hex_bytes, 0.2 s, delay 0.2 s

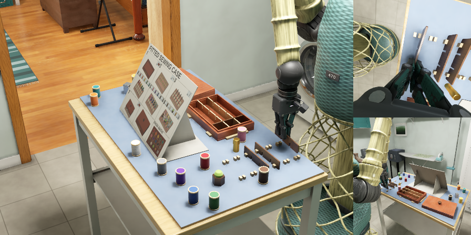R 347 954 1485, -1 100 0, -92 -1 -39, 3. Base. Camera 1032, -1 51 86, 100 3 0

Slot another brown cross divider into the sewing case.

6F08967A57FD7F59C2FFF800800800
